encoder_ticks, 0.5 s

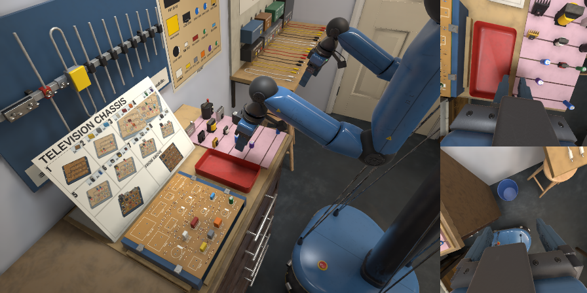R joints -10 -3 122 -3 -102 9, 456 -159 117, 30 0 -96, 0 -100 0, 94. L joints 17 -3 119 1 -101 -5, 444 323 102, 25 6 -97, 21 -98 -1, 23. Torso joints 811. Base. Camera 64 842 707, 49 -53 -69, -76 -64 -4
1931,2015,3431,2013,891,2151,94,2241,2018,3400,2058,898,1994,23,811,0,0,2048

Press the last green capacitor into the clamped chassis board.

1931,2015,3431,2014,892,2150,94,2023,2092,3303,2005,917,2195,23,811,0,0,2048
